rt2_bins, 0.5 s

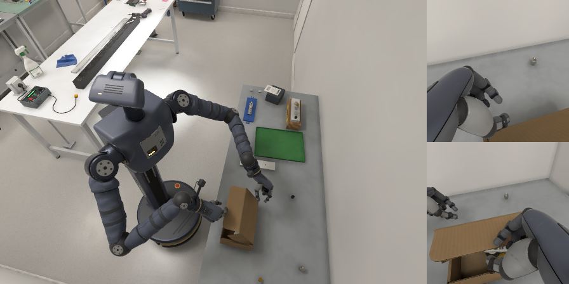R 500 9 1098, 7 64 -77, 99 -11 0, 8, tips 15 30 124, 15 63 125, 6 44 74, -10 40 66, -21 39 60. L 627 174 1038, 24 -51 -82, -91 -42 0, 8, tips 15 -31 124, 15 -64 125, 7 -43 74, -10 -40 66, -21 -39 59. Base. Camera 689 -328 2126, -35 48 -81, 80 60 1

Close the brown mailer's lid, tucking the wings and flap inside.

0 128 128 128 128 128 128 233 128 128 128 128 128 128 128 128 128 128 128 128 128 128 128 146 92 116 128 130 124 234 128 128 128 128 128 128 128 128 128 128 128 128 128 128 128 128 128 128
